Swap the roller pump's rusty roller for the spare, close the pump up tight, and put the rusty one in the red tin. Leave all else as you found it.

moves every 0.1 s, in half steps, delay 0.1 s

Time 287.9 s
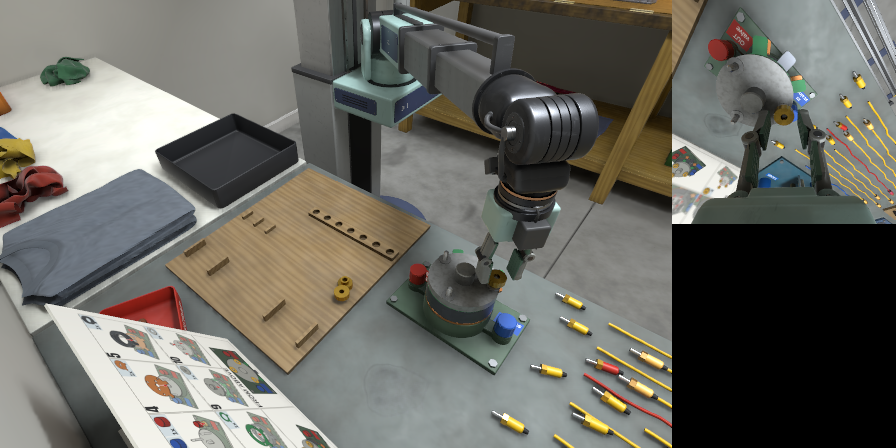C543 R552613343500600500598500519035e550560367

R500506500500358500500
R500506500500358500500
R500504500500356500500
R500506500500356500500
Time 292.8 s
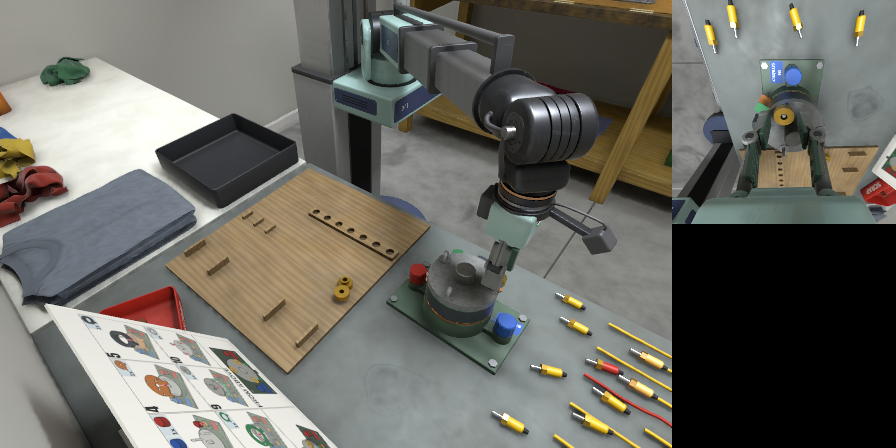C543 R552613343500600500442500418035e550560367

R500500500500356500500
R500500500502356501500
R500500500502356501500
R500500500500358500500
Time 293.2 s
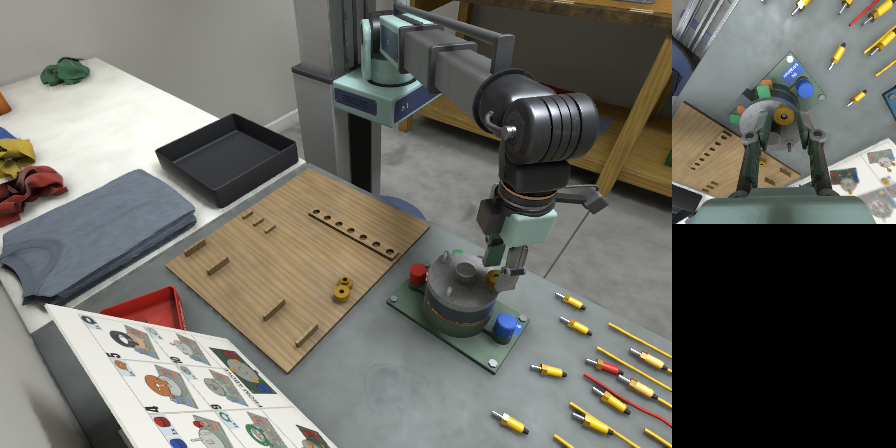C543 R552613343500600500531500405035e551560367

R500500500501358498500
R500500500501358498500
R500500500500356500500
R500500500500356500500
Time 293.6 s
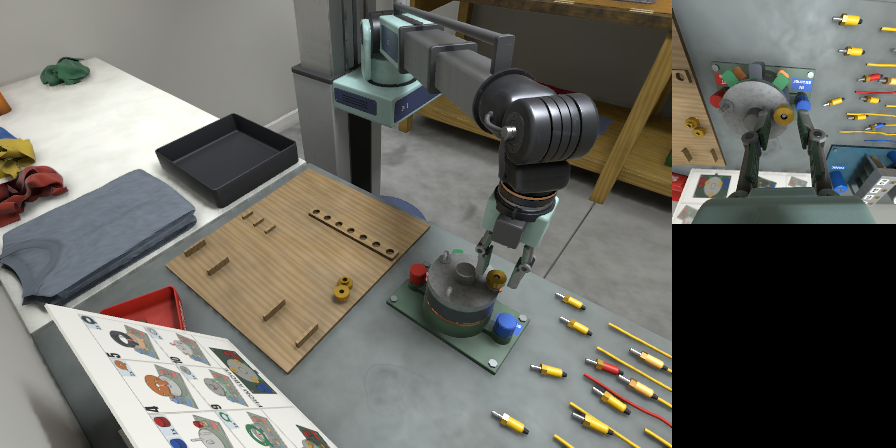C543 R552613343500600500586500449035e550560367

R500500500500356500500
R500502500500356500500
R500504500500356500500
R500504500500356500500
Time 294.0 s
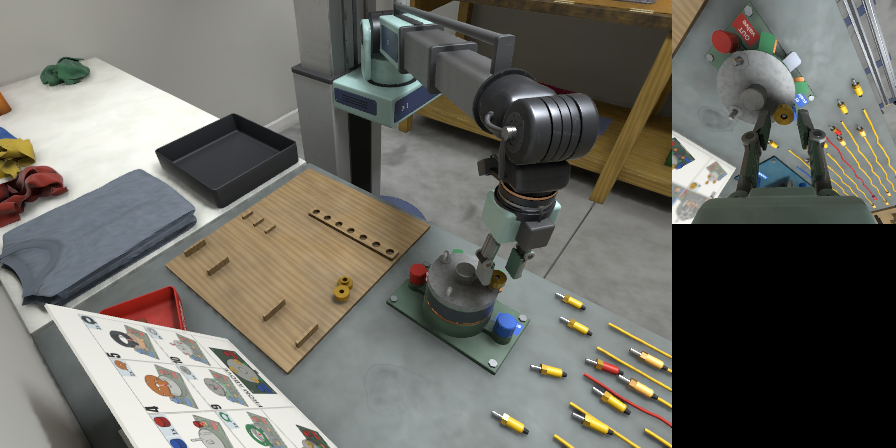C543 R552613343500600500592500539035e550560367

R500506500500358500500
R500506500500358500500
R500506500500356500500
R500506500500356500500
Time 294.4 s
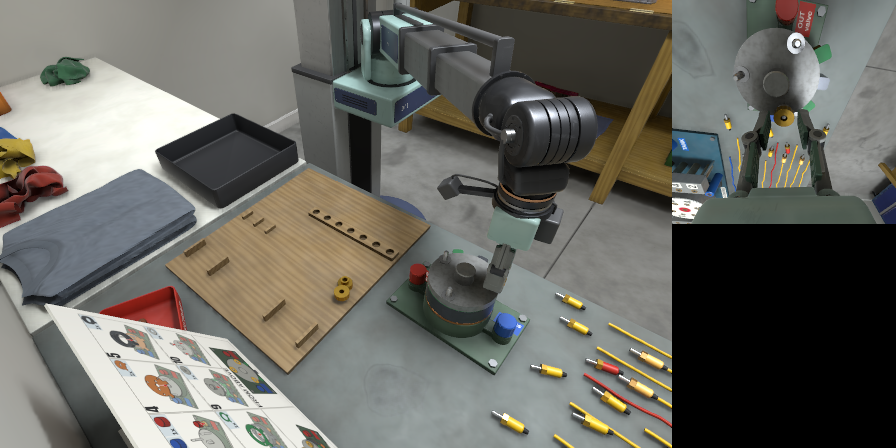C543 R552614343500600500544500590035e550561367

R500506500502364501500
R500506500502402501500
R500506500
hold
